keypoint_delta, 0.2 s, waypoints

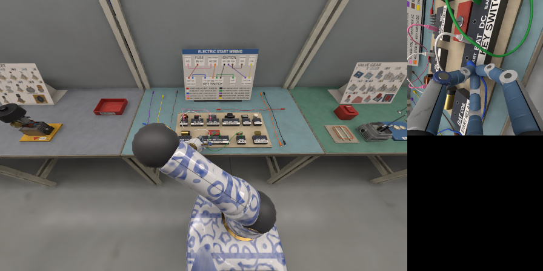R -16 717 454, 29 66 69, -26 75 -61, 3, tips 0 -8 147, 9 5 146, -9 5 146. Base. Head 0 55. Camera 771, 0 82 57, 100 0 0

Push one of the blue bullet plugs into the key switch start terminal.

R500500500499503497501497503t500500500i485492490m516491489
